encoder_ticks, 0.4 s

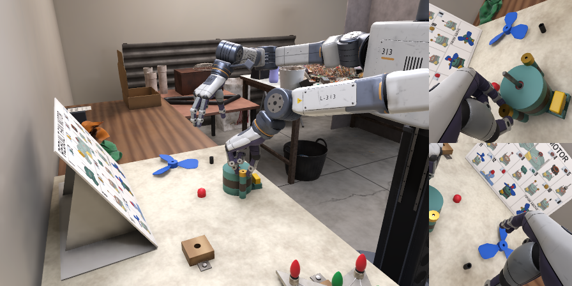R joints 70 64 -64 105 71 -64 20, 581 -289 161, 1 1 -100, 94 35 1, 96, tips 15 -10 124, 23 104 125, 7 105 126, -10 40 66, -21 38 59. L joints 93 18 -107 87 76 -41 29, 590 -58 83, 0 1 -100, -65 76 0, 8, tips 16 -30 124, 15 -61 125, 7 -44 67, -10 -40 60, -21 -40 54. Torso joints 671. Base. Camera 942 578 462, -36 -85 -38, -92 40 -2
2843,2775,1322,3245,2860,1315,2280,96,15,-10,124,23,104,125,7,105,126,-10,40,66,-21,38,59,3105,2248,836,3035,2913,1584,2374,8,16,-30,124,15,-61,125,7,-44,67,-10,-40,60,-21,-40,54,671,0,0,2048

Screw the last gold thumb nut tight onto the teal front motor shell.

2846,2775,1324,3245,2863,1310,2279,96,15,-10,123,23,104,125,7,105,126,-10,40,66,-21,38,59,3106,2216,845,3081,2713,1423,2792,14,16,-25,124,15,-64,126,7,-44,69,-10,-40,61,-21,-40,55,668,0,0,2048
